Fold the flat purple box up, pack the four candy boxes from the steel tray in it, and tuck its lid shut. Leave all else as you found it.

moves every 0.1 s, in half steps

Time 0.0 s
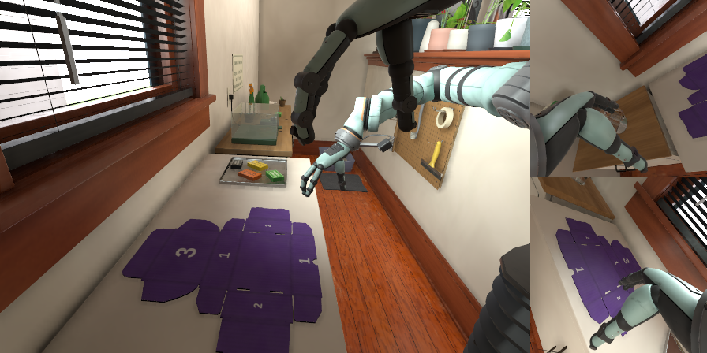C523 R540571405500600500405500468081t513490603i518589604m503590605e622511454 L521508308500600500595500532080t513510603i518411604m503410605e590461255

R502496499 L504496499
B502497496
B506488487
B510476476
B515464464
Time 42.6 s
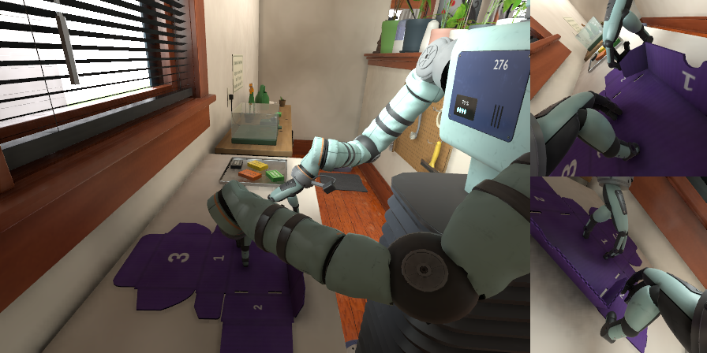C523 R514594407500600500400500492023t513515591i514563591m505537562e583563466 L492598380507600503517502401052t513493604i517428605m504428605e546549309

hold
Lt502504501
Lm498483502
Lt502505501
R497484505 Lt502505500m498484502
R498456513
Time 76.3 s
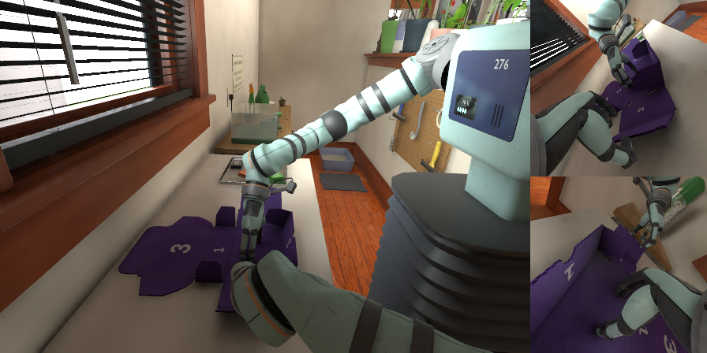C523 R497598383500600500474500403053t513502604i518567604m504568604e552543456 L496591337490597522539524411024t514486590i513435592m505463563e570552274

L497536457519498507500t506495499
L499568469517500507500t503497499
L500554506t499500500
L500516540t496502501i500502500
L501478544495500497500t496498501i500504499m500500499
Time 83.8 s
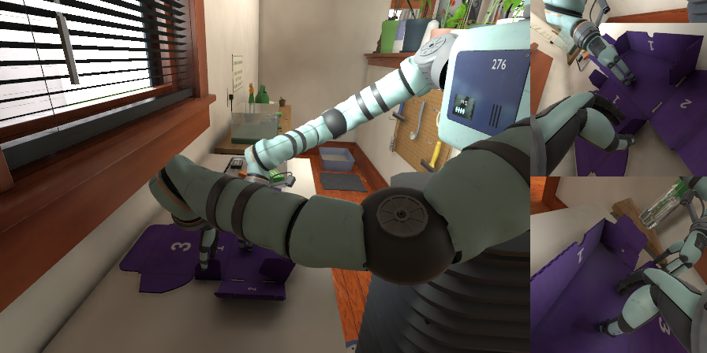C523 R497598392499600500471499404054t510506605i518572605m503573605e555543463 L476589361496599486493486401026t513480605i518441605m503441605e535535308

Rt512503500 L499532502
Rt513503500
hold
L502498499500500500500t500497500i500501500m500501500
Rm501496501 Lt500494500i500504500m500504500
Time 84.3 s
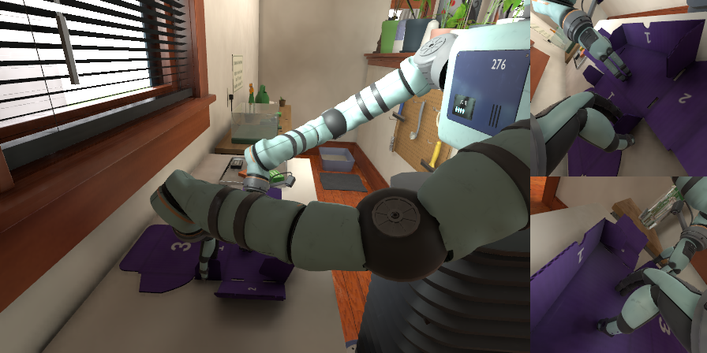C523 R497598392499600500471499404053t515507604i518572605m503573605e555543463 L476593361496599486493486401026t513480605i518441605m503441605e536536310

L500498500
Rt507502501 Lt500495500i500505500m500505500
Rt505502501 Lt500495500i500505500m500505500
Rt504501501 Lt500495500i500505500m500505500
Rt503501500 Lt500495500i500505500m500505500
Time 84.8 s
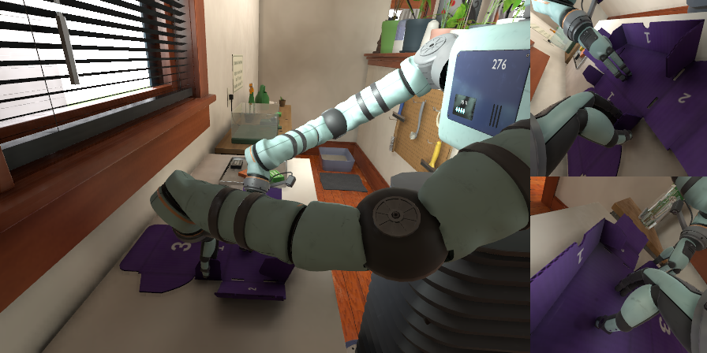C523 R497598392499600500470500405052t518508605i518572605m503573605e555543463 L476593361496599486493486401013t513473605i518448605m503447605e536536310

Rt502501500 Lt500495500i500505500m500505500
Rt501501500m502496501 Lt500495500i500505500m500505500
Rt500501500 Lt500495500i500505500m500505500
Rt499501500 Lt500495500i500506500m500505500
Rt499500500 L506496500502502512500t500495498i500503499m500501499
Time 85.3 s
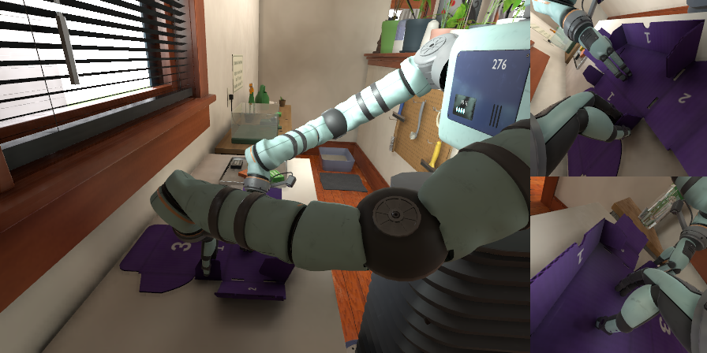C523 R497598392499600500470499405052t517507604i518572605m504572605e555543463 L476593361496599486493486401001t513467605i518454606m503454606e536536310

Rt498500501 L513494500504504526500t502481491i499512494m500505496
Rt497500501m501496501 L518494499506504534500t504469482i498520488m501510493
Rt496500501 L523494499505504536500t506465478i498523485m501511494
Rt496500500 L523496499504506534500
Rt495501500 L523496501504506534500i498524486
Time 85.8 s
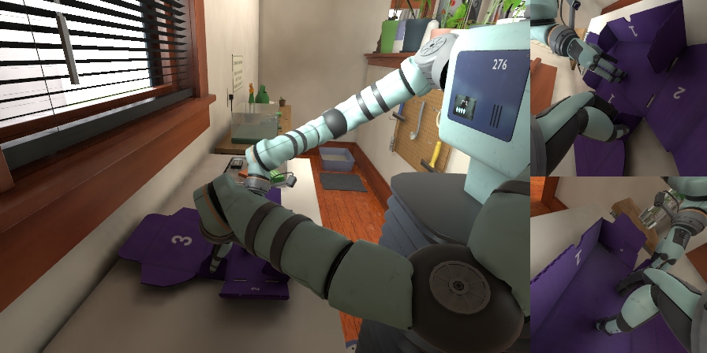C523 R497598392500600500470500405053t516506605i518572605m504571605e555543463 L479592361469595490493488401000t513464604i517454605m504455604e545544296

Rm500498501 L523498501504504534500t505468480m500511494
Rt495502500 L525500501504504534500
Rt494503500m499499501 L528504502504504534500
Rm499500502 L528506502502504535500
R502510508t494503500i499500500 L530512501502504535500
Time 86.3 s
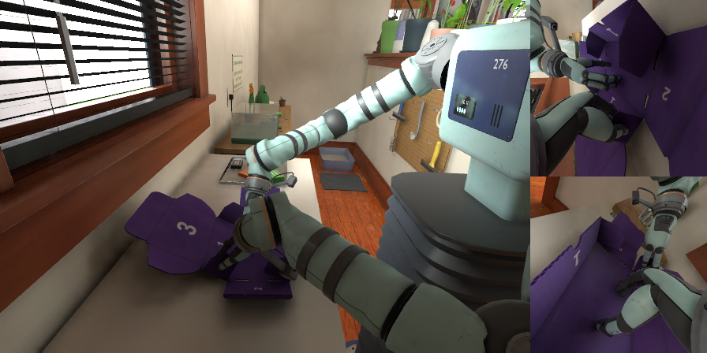C523 R498598392500600500470500405053t515505605i518572605m505570605e555543463 L484591361440580496493489401000t512464604i518454605m501456604e558553288

R500492508t495503500i499498500m498498501 L532516501504504534500
R501460504501498504500t500505500i500495500m498496500 L532520501508498525500
R506424500502494508500m499496499 L529522498514490512500
R525416494502490514500i500496500 L527520498519486507500t507468480i498522488m504513493
R547430490503488518500t502510499i500493499m500496499 L522522497520484502500
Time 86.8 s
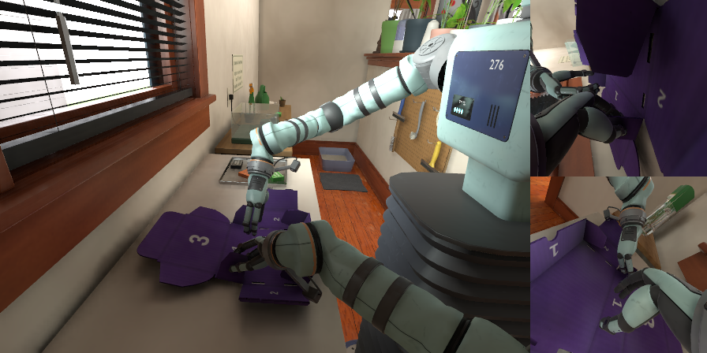C523 R500586392494600501474499403044t512511605i518567605m503567605e554538469 L490594361423564499500499400000t508463603i518457604m500452606e574562287

R567456486503486518500t501500500i500499500m501500500 L514518498515488500500i498520489m505517490
R583484483503484518500t501500500m500501500
R591498483503484518500t500497500 Lt514469481i498516491m505520488
R591504483504484520500 L503506497
R571526485504484520500
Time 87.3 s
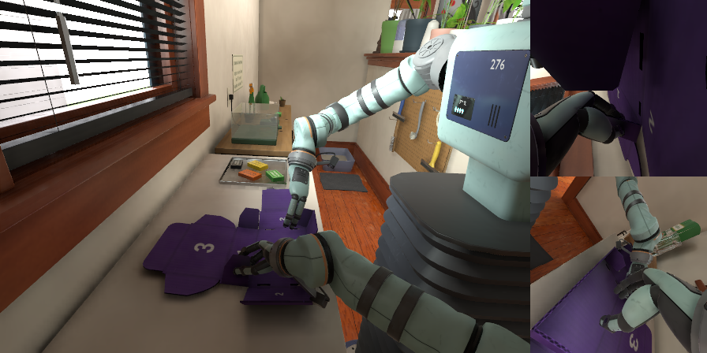C523 R521581388475597502488499401041t513512604i518566605m503567605e562541477 L492596361423564499505506400000t505462602i518459604m502450607e578564289

R543552489503486518500 Lt515470482m503521487
R511546495502490512500
R483522499
R469508501 Lt516470481
R467502502
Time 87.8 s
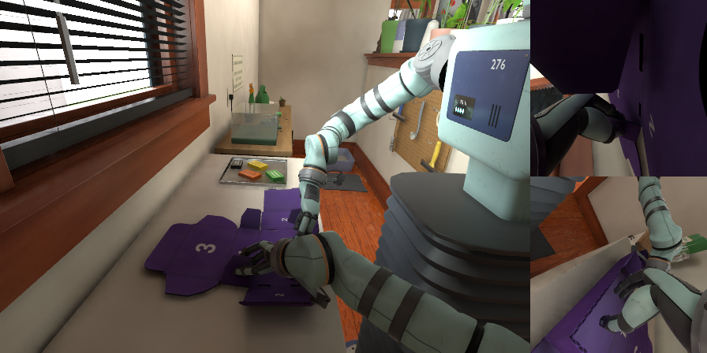C523 R522589387466594501496500400042t513512604i518566605m503567605e565545476 L492596361423564499505506400000t506462602i518459604m502450607e579564289

R479500500
R494498500 Lt517470481m502522486
hold
hold
Lt517470481m501523485
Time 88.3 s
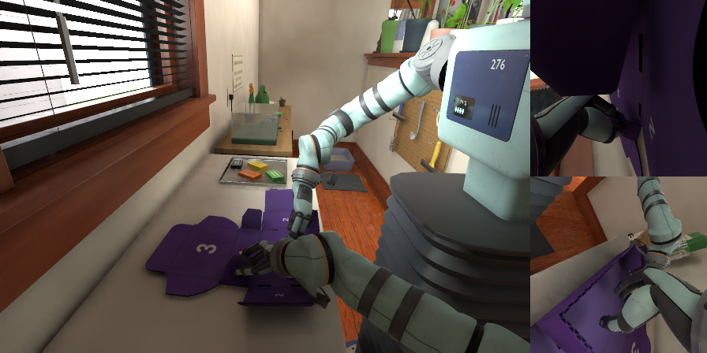C523 R519590387466594501496500400042t513512604i518566605m503567605e564545475 L492596361423564499505506400000t507462602i518459604m504450607e579564289

hold
Lt518470480
R504498499
hold
Lt519469480m501523484
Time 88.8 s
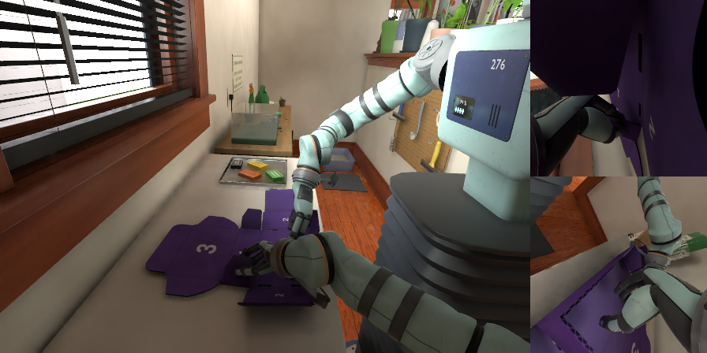C523 R519590387466594501496500400042t513512604i518566605m503567605e564545475 L492596361423564499505506400000t507462602i518459604m504450607e579564289

hold
hold
R491498499498506494500t500496500i500505500m500504500 L493502498495502485500t520469480i498515492
R479500500498512488500t500494500i500506500m500505500 L484498496493506471500
R473502502497512484500t500495500m500505500 L480496496493506464500
R473502502497512484500e490498486 L477496494493506464500
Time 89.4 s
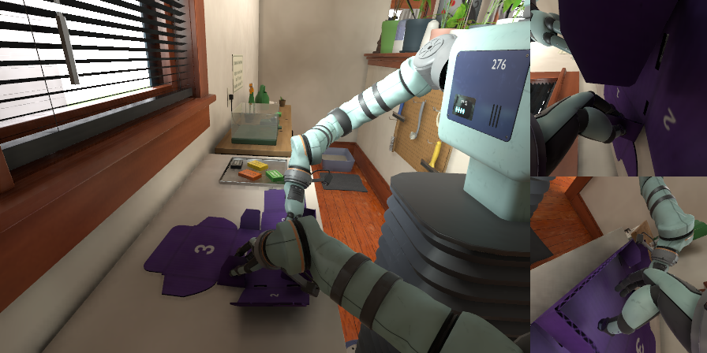C523 R515590387475597502488499401052t513507604i518572605m503571605e562544473 L489596361438578499503500400000t508462603i518457605m504451606e568559287

R473502502496514487500e490500486 L477496494491506463500
R475502501496514487500e488496487 L478498496491506463500
R474502504497512484500e485494486 L478498496493506462500i498518490
R474502504497512484500e485494486 L478498496493506462500
R473502502498512486500 L477500494493506462500i498521488m501520487
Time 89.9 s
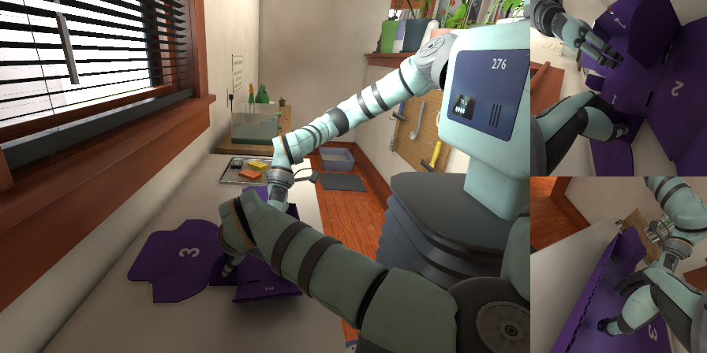C523 R508592388489599501476499403052t513507604i518572605m503572605e559543470 L484594360466594495496493400000t515463604i518454606m504454604e551547290

R473502502498514486500 L477500494492506461500m501518489
R473502502498514486500 L478500496491506463500t509468479m501515491
R476506503496512487500 L480498498492504467500t502475486i499516492m500507495
R488520502 L489496497495502478500t496492497i500505498m500501499
R498534501499502498500 Lt494502501i501498501m500498501
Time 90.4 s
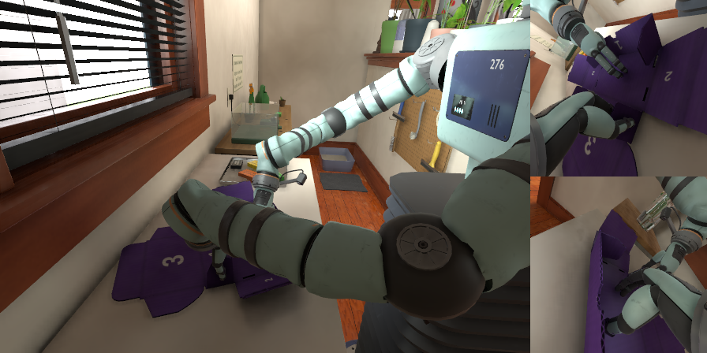C523 R502596388500600500467500406052t513507604i518572605m503572605e556542466 L480595359492599490488490401000t526463603i517455605m505459601e539538302

R502536499 L500494500t494503501i501498501m499497501
R504532499 L498492501t495503501i500497500m500497501
R505524503 Lt496502500i500498499m500497500
Lt496507500i500494499m500493501
R503524503 Lt493515500i500489500m499486503
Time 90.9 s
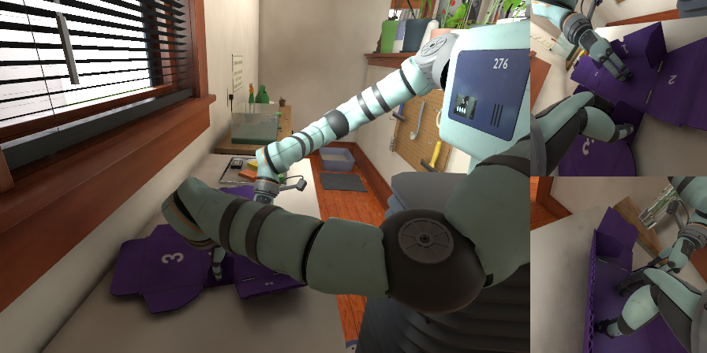C523 R502598388500600500466499406053t512506604i517572605m503571605e556544464 L480594359492599490489490401005t520469604i518450605m504453602e539538303

Lt493515500m499487503
Rt500502501m500502501 Lt495509500
Lt497503500
Ri501501501
Rt500503501m500502502
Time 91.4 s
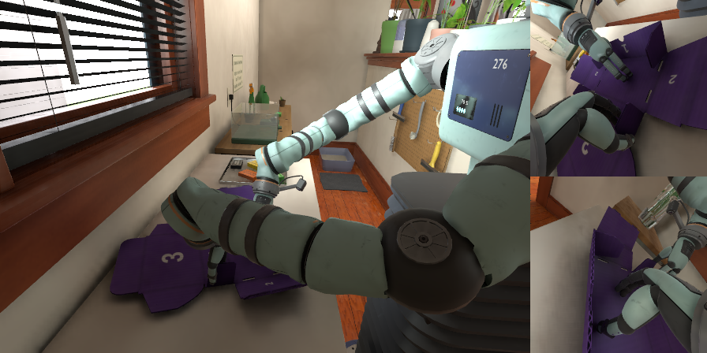C523 R502598388500600500466500406053t513505604i518571605m503571605e556544464 L480594359492599490489490401026t513481604i518441605m503442605e538538303

Ri501502501
Rm500503502 L500500500
L500510500m500499501
R505524503t500502500m500502501 L498522501
R506510500t500506500i500498500m500499500 L498522501
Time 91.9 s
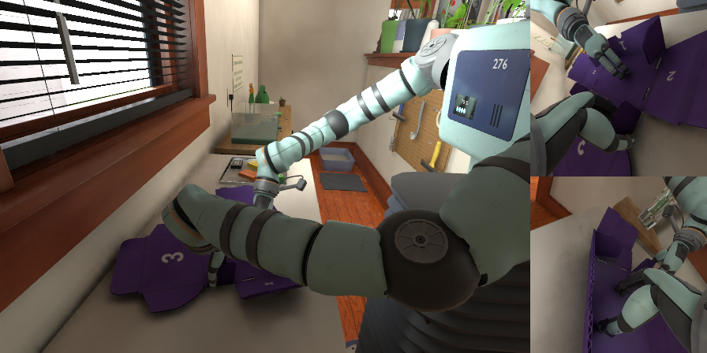C523 R502598388500600499466499406053t513506605i518571606m503572605e556544464 L480597359492599491489490401026t513480604i518441605m503441605e539539304

R510498497t501512499i500493499m500497499 L500518500
R520494496t501516499i500490499m500495499
R530494497t501512499i500493499 L503508495
R534496496t500491500i500506500m500503501 Li499497501
R534498496t500484500
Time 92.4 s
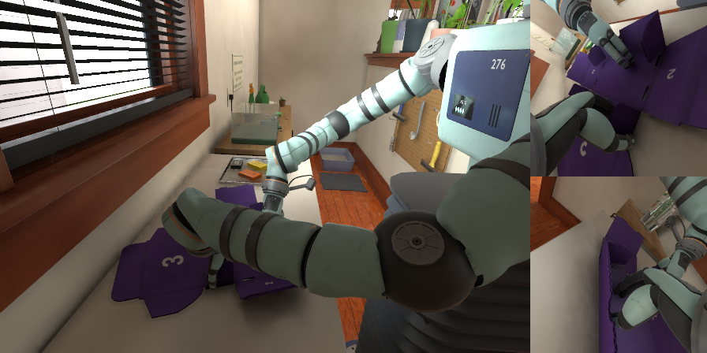C523 R509598387500600500466500406038t512517604i518567605m503569605e558545467 L480598360492599491489491401026t513481604i518443605m503441606e539539304

R535498498t500482500i500508500
R535500500t503483500m500502500 Li500497501
R537502499t505482500
R535504500t508482500
R523504501t510485500
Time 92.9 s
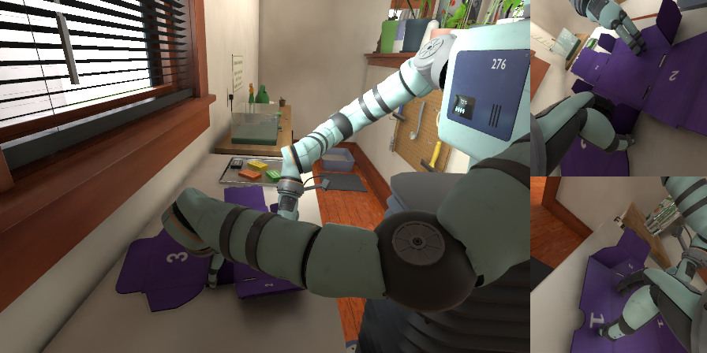C523 R517597386499600500467500406059t510500604i518572605m503572605e562546470 L480598360492599492489491401027t513481604i518440605m503441606e539539304

R504502501t509491499
R473498500t506497500 Li499500501
R446494500t504501500
R433490500t500505501
R437492498t498507500
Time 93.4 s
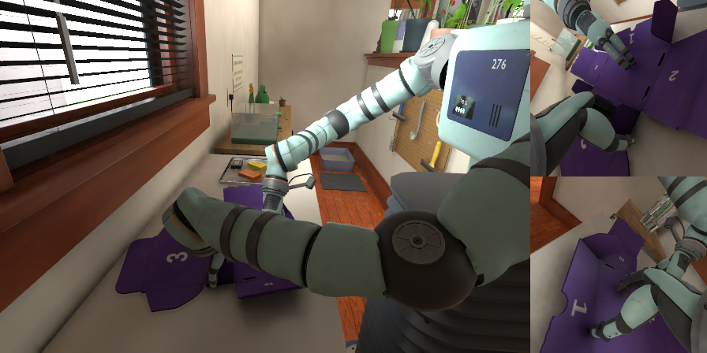C523 R506596387500600500466500406062t518498604i518572605m503572605e557544466 L480598360492599492489491401027t513481604i518441606m503441606e539539304

R462506499t496508500
R487520500t496507500 L500506494
R498524501t496506501 L505486488492498500500
R501522502 L507466483490498501500
R503524503 L505470490i501501499
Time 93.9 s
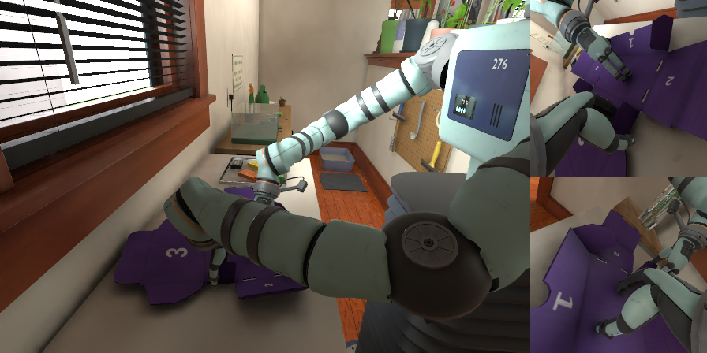C523 R503598386500600500466499406056t515503604i518571605m504571605e556544463 L481594358492599488490487401027t513480604i517440606m503441606e539538301

Rt497505500 L501488496
Rt497506500
Ri500501501m500502501 L496498501
Rt497507500 L499498502498498501500
L506498505501484502500
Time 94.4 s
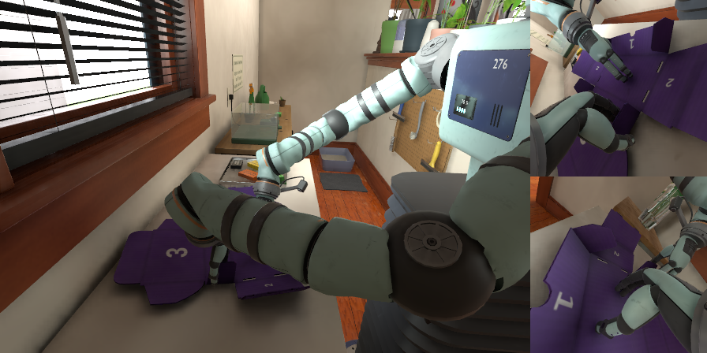C523 R503598386500600499466499406055t514504604i518572605m504571605e556544463 L481593357492599487490486401027t513480604i518441605m503441606e539537301

Rt496508500 L510500505501470504500
Rt496508500m499502501 L512500507503464503500
Rt496509500 L511500507503464503500
Rt495509500 L506500505501478504500
Ri501500500
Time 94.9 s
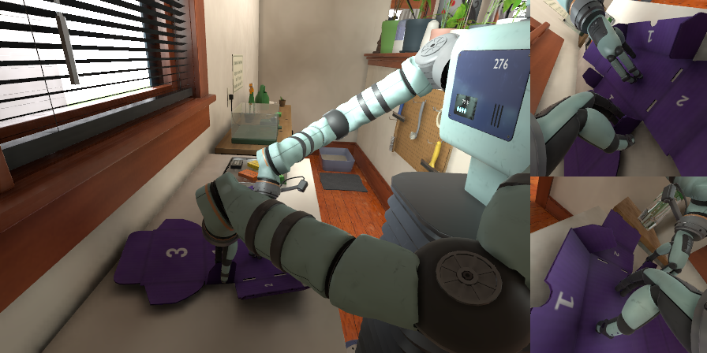C523 R503598386500600499466499406055t514504604i517572606m503572605e556544463 L484593359492599486518487403027t513480604i518441605m503441606e543540295

Rt495510500
Rm500502502
Rt495511500 Lt500496500i500505500m500506500
hold
Rt494512500 Lt500496500m500506499
Lt500496500i500505500m500506499
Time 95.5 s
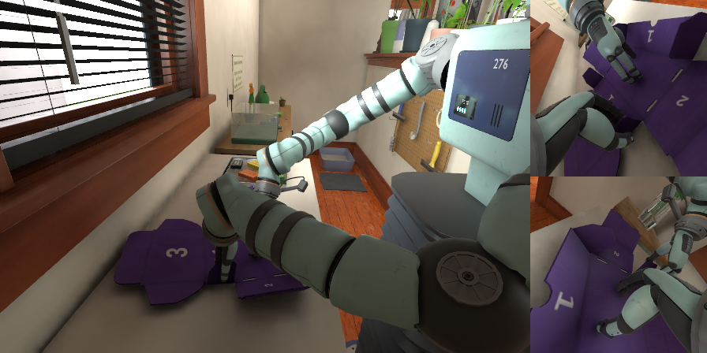C523 R503598386500600499466499406055t514504604i518572605m504572605e556544463 L484593359492599486518488402018t513477604i518445605m503447606e543540294

Rt494513500 Li500505500m500506500
Lt499496500i500505500
Lt499496500i500505500m500505500
Rt493514499 Lt500496500i500505500m500506500
Lt500496500i500505500m500506500
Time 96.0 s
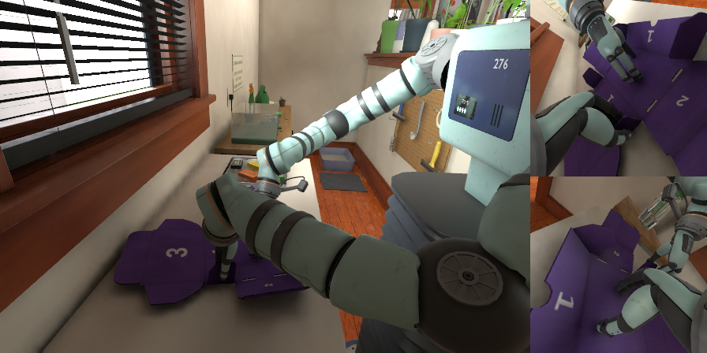C523 R503598386500600500466500406055t514505605i518572605m504572605e556544463 L484593359492599486518488402006t513472604i518452606m503454605e543540294

Ri500499500 Lt500496500i500506500
Rt494513499 Lm500501500
Rt495510499 Lt501487495i499508496m501505497
Rt497508500 Lt503475488i498515491m501509494
Rt499506500m499503502 Lt505466480i498521487m501513492
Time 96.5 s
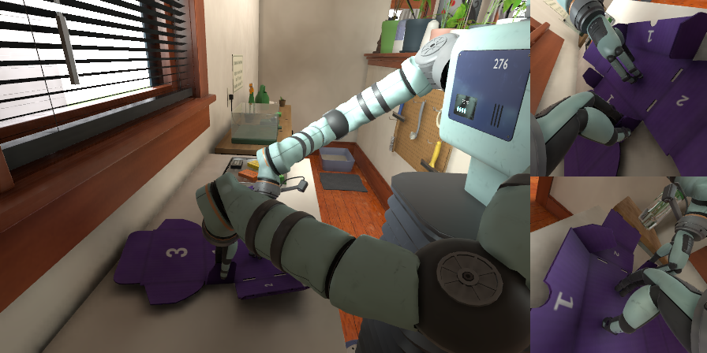C523 R503598386499600500466499406047t509513604i518572605m504572605e556544463 L484593359492599486518488402000t513469604i518457605m503457606e543540294

R502512501t500503500 Lt505468481
R506490498t501501501 Lm501513492
R508480498t502499501 L499498498500504500500m501514492
R508482498t504493501m500501500 L501496498500510500500t504469482i498521488
R508490500500502500500t504492500m501498499 L503496497500514500500
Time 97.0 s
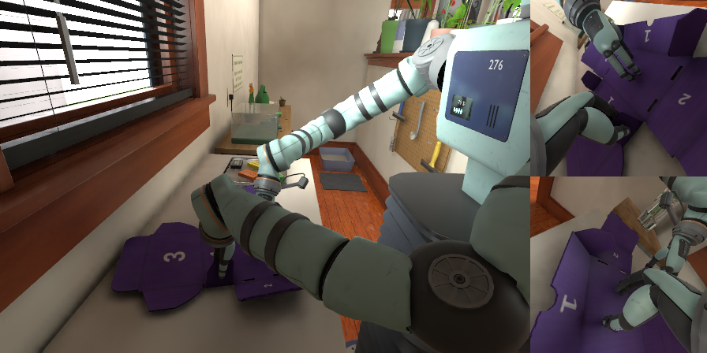C523 R503596386500600500466500406047t510513605i518572605m503574607e555543465 L483593359492599486515488402000t513466603i517457605m503458605e543540294

R507496502 L502496499500516500500
R505498503m500498499 L500498500500518500500
R505498503m500499499 L499500498500518500500
R505498503500502500500 L499498498500516500500i497523486
L499498498500516500500
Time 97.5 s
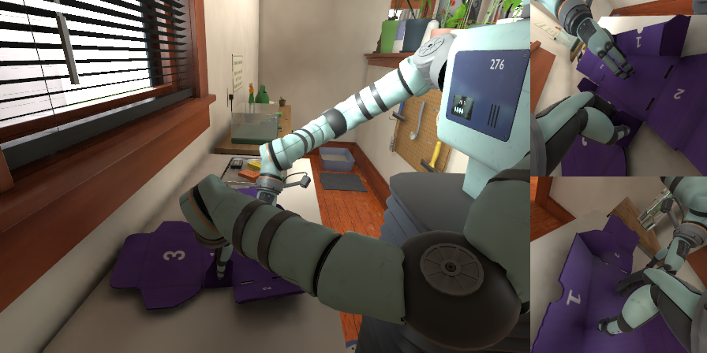C523 R504596387500600500465500406052t513507605i518572605m503572605e556543465 L482593358490599488499488401000t514466603i518456605m503459605e541539296

R504498501 L501498498500518500500
R505498503 L502498499500518500500
R505506503500502500500 L499498498500512500500
R502518501 L500498500500506500500t502470482m502511493
R502524499 L502498499
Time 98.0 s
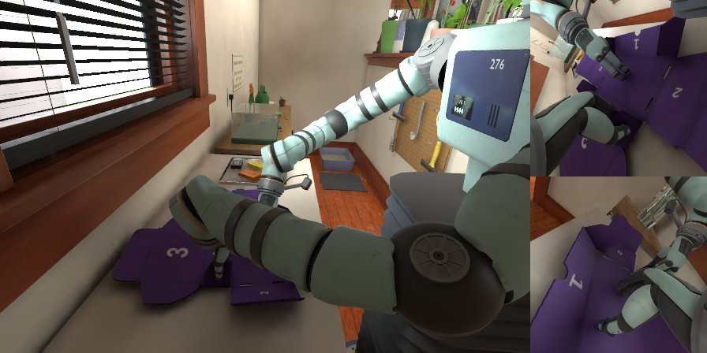C523 R505598387500600500464500407052t513507605i518572605m503572605e557544466 L482593358489599490487488402000t514466603i518456605m503460605e540538298

R502522499
R502524501i500501500
hold
R503524503i500502500m500502501
Rm500503501
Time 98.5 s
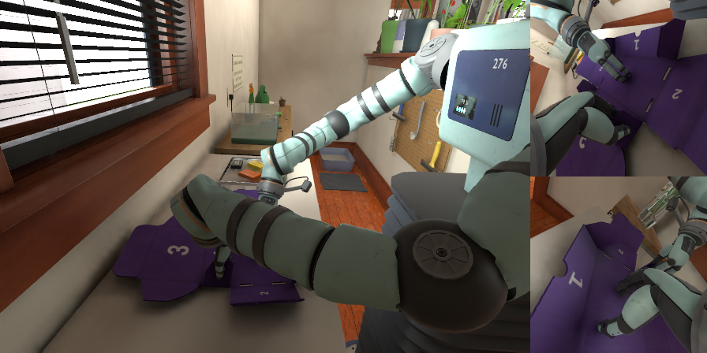C523 R505598387500600500464500407053t512505604i518571605m503570605e557544465 L482593358488599490486488402000t514466603i518456605m503460605e540538299

hold
Rt501502500
Rt501503500i500503500m500504501 L502498499499494502500t501470483
L504498499498484507500
L506498498499476511500
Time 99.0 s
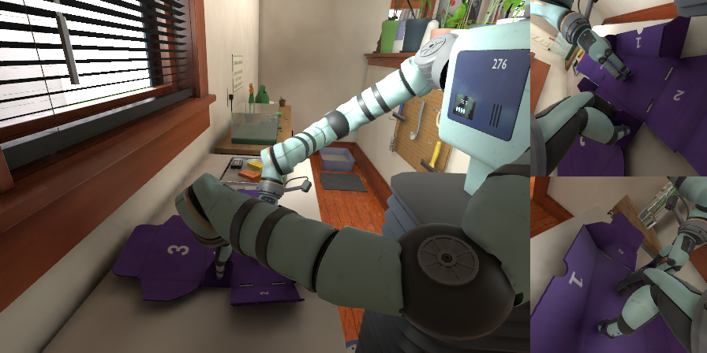C523 R505598387500600499464499407053t512505604i518571605m503571605e557544465 L483593358486598488492487401000t514466603i518456605m503459605e541539297

Rt501503501m500504502 L508498498501474510500
Rm500505502 L510496499502480512500
Rt501504501 L514496498501492516500i498522487m502513491
Ri500503501 L518496499500500521500
L523496499500502521500
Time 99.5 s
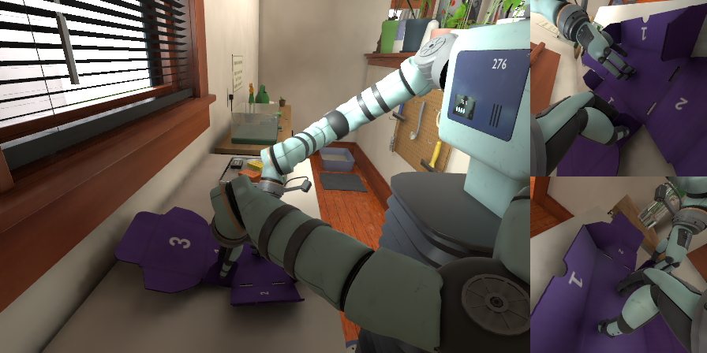C523 R504598387500600500464500407053t513506604i518572605m504571605e557544465 L485592357474595487507488401000t512467603i517457605m503458605e547542289

Rm500506502 L525498499500502519500
Ri499503500 L527500498500502519500
L527502500500502519500
Rt500505500m499506501 L526504504502502520500
L526508504502502520500
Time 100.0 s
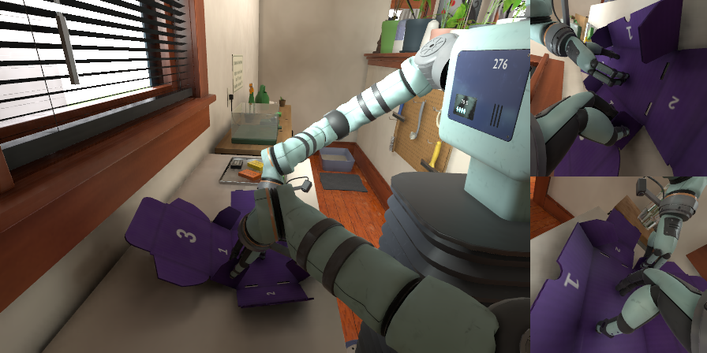C523 R505598386500600499464499407057t514504605i517574606m504573605e557544465 L490592357455588487508490401000t512467603i517457605m504458605e555547284

Rt499507500i500500499 L525512505500502519500
Ri500499499 L523516506499502517500
Rt498508501m499503502 L522518504500502513500
Ri500498500 L517520501500502508500t507469481m501512493
Rm499502502 L513522500502502501500
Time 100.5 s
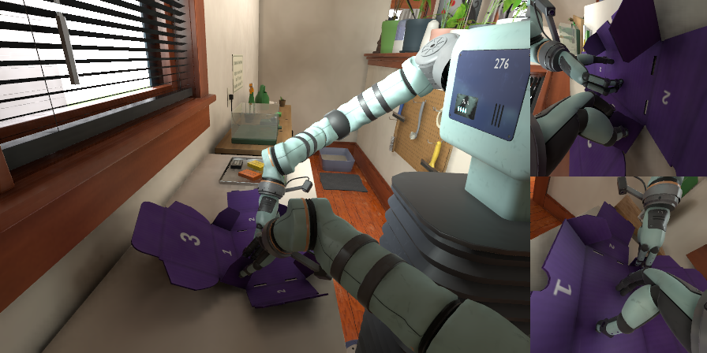C523 R505598387500600500464500407056t514505605i517573605m504573605e557544464 L494592358441580488509492401000t510466603i517456605m503458605e563552282

Rt498508500 L508522500
R496500501 L494500500498500499500
Rt497508499m499502501
Rt499502499
R502502501t500496500 Lt506470482m502513492
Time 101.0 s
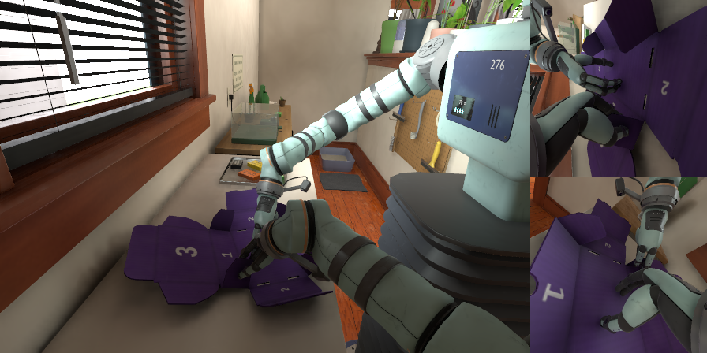C523 R504598387500600499464499407048t512512605i517572605m503573606e557544465 L493593358442581487509491401000t511466603i517456605m503458605e563552282

Rt501494500m499501501
Rm500500501
L502498501
Rm501499500 Lt503482492i499513494m501508496
Lt500498500i500501500m500501500
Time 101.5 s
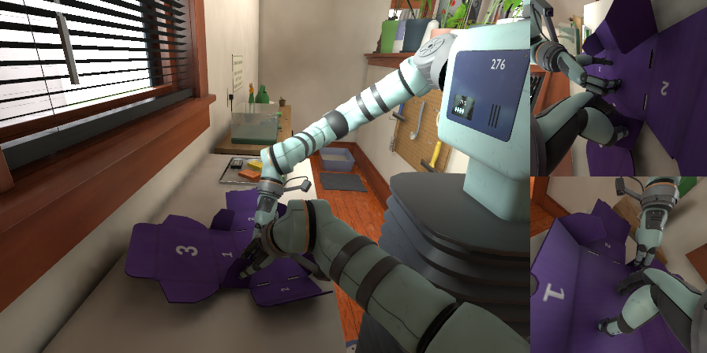C523 R504598387500600499464499407054t513507604i517572605m503574606e557544465 L494593358442580488509491401000t511466603i517456605m503458606e563552282

Rm500499500 Lt500501500i500499500m500499500
Rm500498500 Lt500501500i500499500m499498500
Lt500501499i500498499m500498499
Lt500502499i500498499m500497499
Lt501508500i500491499m500489499
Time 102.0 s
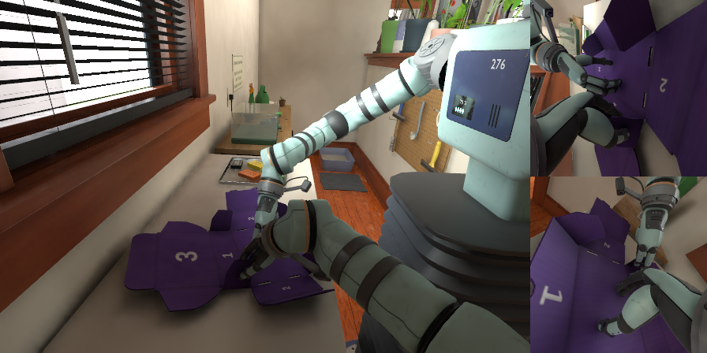C523 R504598387500600499464499407053t513506604i517572605m503572605e557544465 L494593358442580488509491401004t511470603i517453605m503454605e563552282

Lt501511501i500490500m500488500
Rm501500500 Lt501509501
Lt501504501i500496501
L500498500502498493500t501500501
L498496499504494480500
